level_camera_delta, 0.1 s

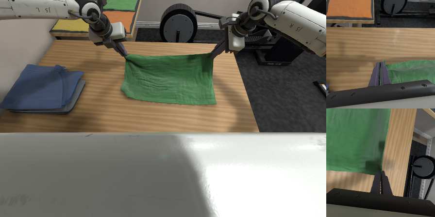R 247 413 510, -16 92 35, 3 -35 94, 3. L -197 413 522, 10 91 41, 99 -13 5, 4. Base. Head 0 63. Camera 1324, 0 89 45, 100 0 0

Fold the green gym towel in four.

R501519520504501500501 L501519521504499501502 E500500
